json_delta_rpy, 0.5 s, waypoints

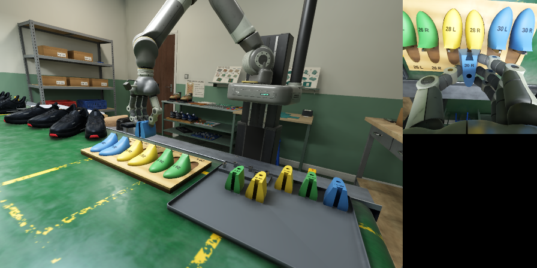R 484 -274 157, 0 1 -100, 9 -100 -1, 27, tips 0 -28 175, 30 24 177, 0 23 178, -30 20 178. Base. Camera 966 358 317, -78 -57 -26, -60 80 7

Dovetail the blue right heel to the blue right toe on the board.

{"arm": {"position": {"x": 10.6, "y": -174.1, "z": -6.2}, "rotation": {"roll": -0.3, "pitch": -0.1, "yaw": 0.0}, "grip": 0.08, "thumb": {"thumb_x": 0.0, "thumb_y": 26.9, "thumb_z": -11.2}, "index": {"index_x": 0.0, "index_y": -12.1, "index_z": -4.4}, "middle": {"middle_x": 0.0, "middle_y": -16.4, "middle_z": -5.3}, "ring": {"ring_x": 0.0, "ring_y": -14.6, "ring_z": -5.1}}, "base": {"forward": 0.1, "left": 0.0, "turn_left": 0.0}}
